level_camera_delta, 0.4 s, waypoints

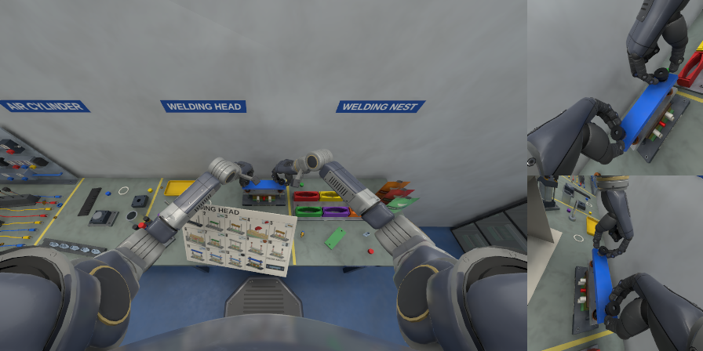R 80 646 429, 0 100 0, -82 0 57, 27, tips 16 26 124, 24 68 125, 6 69 125, -10 40 58, -22 41 53. L -76 645 430, -1 100 0, -35 0 -94, 26, tips 13 -27 124, 24 -68 125, 6 -68 125, -9 -41 57, -22 -40 52. Base. Head 0 54. Camera 822, 0 81 58, 100 0 0

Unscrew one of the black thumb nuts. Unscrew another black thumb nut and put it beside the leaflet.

R499500502500586500501t500499500i500499500m500499500r500500503l501498504 L499502501500587499501t500501500i500500500m500500500r500501502l501501502 B500500500
